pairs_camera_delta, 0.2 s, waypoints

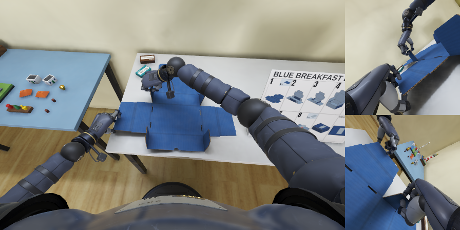R -104 -121 725, -7 24 97, -100 -3 -6, 0, tips 18 40 105, 19 54 108, 7 45 62, -10 43 55, -22 42 51. L -253 30 689, 27 -6 96, -34 93 15, 22, tips 16 -21 107, 17 -72 108, 6 -43 74, -10 -40 66, -22 -39 60. Base. Head -1 58. Camera 636, 0 -53 -85

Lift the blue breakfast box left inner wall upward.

R: position x=+0 y=+1 z=+2 thumb thumb_x=+3 thumb_y=+20 thumb_z=-15 index index_x=+5 index_y=-21 index_z=-17 middle middle_x=+0 middle_y=+0 middle_z=+0 ring ring_x=+0 ring_y=-1 ring_z=-1 little little_x=+0 little_y=+0 little_z=+0 | L: position x=+21 y=+1 z=-1 grip=+1 thumb thumb_x=+0 thumb_y=+0 thumb_z=+0 index index_x=+0 index_y=+0 index_z=+0 middle middle_x=+0 middle_y=+0 middle_z=+0 ring ring_x=+0 ring_y=+0 ring_z=+0 little little_x=+0 little_y=+0 little_z=+0 | base forward=+0 left=+0 turn_left=+0.0
